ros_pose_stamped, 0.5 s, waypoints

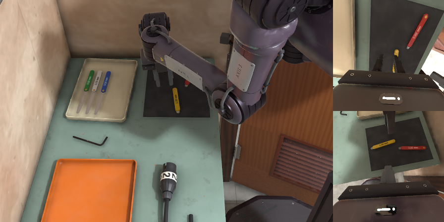R 364 101 65, 34 46 -82, 80 -59 0, 0. L 468 220 49, -3 -8 -100, -42 -91 8, 28. Base. Camera -348 613 895, 61 -30 -73, -46 -89 -3
right_pose: {position: {x: 0.3635, y: 0.1012, z: 0.0649}, orientation: {x: -0.851, y: -0.430, z: -0.271, w: 0.135}}
right_gripper: {position: 0.0000}
left_pose: {position: {x: 0.4680, y: 0.2197, z: 0.0488}, orientation: {x: 0.976, y: -0.214, z: -0.006, w: 0.040}}
left_gripper: {position: 0.0281}
base: {forward: 0.0000, left: 0.0000, turn_left: 0.000}

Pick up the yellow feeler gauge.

right_pose: {position: {x: 0.3636, y: 0.1012, z: 0.0650}, orientation: {x: -0.851, y: -0.430, z: -0.271, w: 0.135}}
right_gripper: {position: 0.0004}
left_pose: {position: {x: 0.4487, y: 0.1899, z: 0.0426}, orientation: {x: 0.978, y: -0.199, z: -0.011, w: 0.059}}
base: {forward: -0.0001, left: 0.0000, turn_left: 0.000}
